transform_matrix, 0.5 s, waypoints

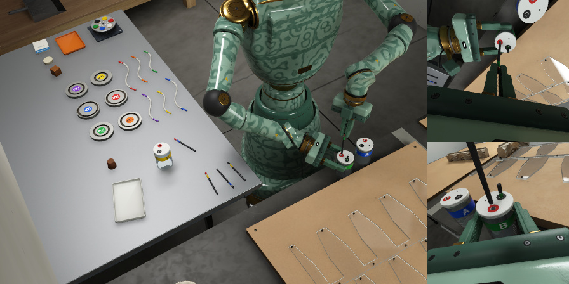R 555 -91 -2, 74 62 -26, 64 -77 0, 55. L 544 -95 135, 12 -22 -97, 87 50 0, 5. Camera 1482 -888 1468, -62 23 -75, 43 90 -8
right matrix: 0.198 0.640 0.743 0.555 0.164 -0.769 0.618 -0.091 0.966 -0.001 -0.257 -0.002; gripper: 0.055
left matrix: -0.480 0.869 0.123 0.544 0.840 0.495 -0.222 -0.095 -0.254 -0.003 -0.967 0.135; gripper: 0.005

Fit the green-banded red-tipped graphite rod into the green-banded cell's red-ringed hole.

right matrix: 0.202 0.639 0.742 0.554 0.163 -0.769 0.619 -0.091 0.966 -0.004 -0.259 -0.004; gripper: 0.045
left matrix: -0.483 0.868 0.112 0.544 0.837 0.496 -0.231 -0.094 -0.256 -0.018 -0.967 0.122; gripper: 0.000
